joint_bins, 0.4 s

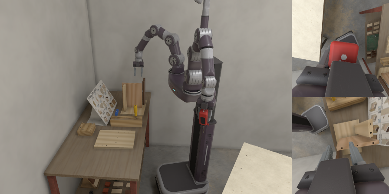R joints 47 19 37 87 19 46 -135, 341 -421 1136, 8 25 -96, 96 -28 0, 50. L joints 85 1 25 121 1 32 -35, 87 468 1195, 1 1 -100, 77 -64 0, 46. Torso joints 917. Base. Camera 622 1526 1908, -16 -88 -45, -98 18 0

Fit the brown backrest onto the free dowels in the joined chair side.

128 129 128 127 128 128 128 136 128 127 128 129 128 128 128 97 128 172 213 128
